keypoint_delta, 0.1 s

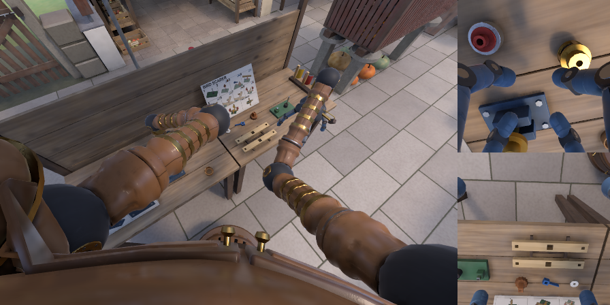R 371 726 563, 0 100 0, -99 0 15, 195, tips 0 -110 179, 109 0 179, 0 109 179, -109 0 179. L -361 954 542, 0 100 0, 42 0 91, 66, tips 0 43 179, 43 0 179, 0 -43 178, -43 0 179. Base. Camera 1057, 0 87 49, 100 0 0

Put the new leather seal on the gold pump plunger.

R500500500500500500500500500t500500500m500500500 L552504496503500503499500495t500500500i500500500m500500500r500500500 B500500500
